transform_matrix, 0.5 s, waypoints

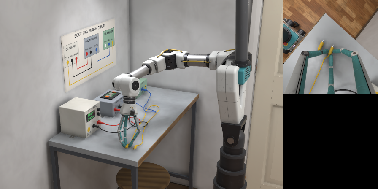R 467 214 12, -6 27 -96, 98 20 -1, 14, tips 0 -14 200, 12 7 199, -10 7 197. Base. Camera -356 1669 914, 42 -83 -36, -89 -45 -1
matrix: -0.192 0.979 -0.063 0.467 0.941 0.202 0.270 0.214 0.277 -0.008 -0.961 0.012; gripper: 0.014; thumb: 0.000 -0.014 0.200; index: 0.012 0.007 0.199; middle: -0.010 0.007 0.197
base: 0.000 0.000 0.000

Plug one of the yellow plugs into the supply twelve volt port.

matrix: -0.192 0.979 -0.066 0.466 0.941 0.203 0.270 0.215 0.277 -0.010 -0.961 0.005; gripper: 0.000; thumb: 0.000 -0.004 0.197; index: 0.001 0.000 0.196; middle: -0.003 0.002 0.197
